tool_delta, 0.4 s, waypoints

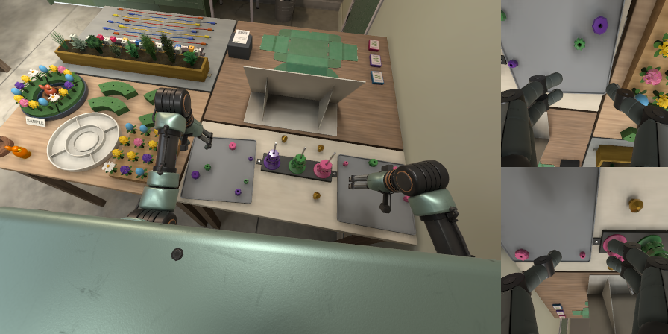R 374 645 248, 3 95 30, -99 0 11, 57, tips 0 -38 146, 12 36 147, -12 36 146. L -193 644 409, 1 99 12, -99 0 10, 54, tips 0 36 146, 12 -35 147, -12 -35 147. Base. Camera 815, 0 90 44, 100 0 0

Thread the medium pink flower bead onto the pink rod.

R501501499500500500501t500500500i500500500m500501500 L501501500500500500501t500500500i500500500m500499500 B519505564
